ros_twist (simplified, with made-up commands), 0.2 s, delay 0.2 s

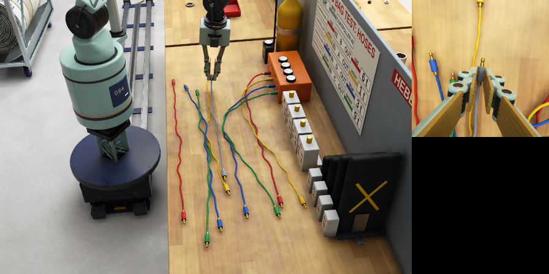R 577 109 873, -11 1 -99, 87 49 -9, 13. Base. Camera 1419 -1261 1895, -41 64 -65, 86 51 -4

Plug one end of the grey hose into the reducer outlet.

twist: {linear: {x: 0.008, y: 0.154, z: 0.011}, angular: {x: -0.04, y: -0.05, z: -0.74}}
gripper: {position: 0.000}
cmd_vel: {linear: {x: 0.000, y: 0.000}, angular: {z: 0.00}}
